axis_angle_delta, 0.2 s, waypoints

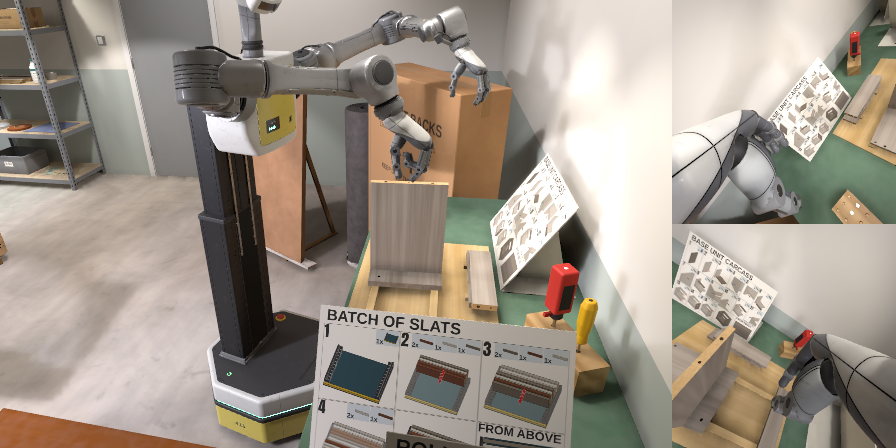R 648 -290 1113, -17 0 -99, 97 17 -17, 6, tips 16 34 134, 17 66 135, 7 47 80, -11 44 72. L 649 293 1168, -17 0 -99, -97 17 17, 68, tips 12 -9 134, 25 -93 136, 7 -93 135, -11 -93 132. Base. Camera 954 -1270 1509, -40 80 -45, 90 43 -3

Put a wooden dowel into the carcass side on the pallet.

right position: 0.1 -0.1 -0.1; rotation: 0.97 -0.21 -0.11 0.2; gripper: 0.6; thumb: 0.0 -0.1 0.1; index: 0.0 0.0 0.0; middle: 0.0 -0.1 0.0; ring: 0.0 0.0 0.0
left position: 0.1 -0.1 0.0; rotation: 0.99 0.13 0.00 0.2; gripper: 6.8; thumb: 0.0 0.0 0.0; index: 0.0 0.0 0.0; middle: 0.0 0.0 0.0; ring: 0.0 0.0 0.0
base: -3.5 4.4 4.5
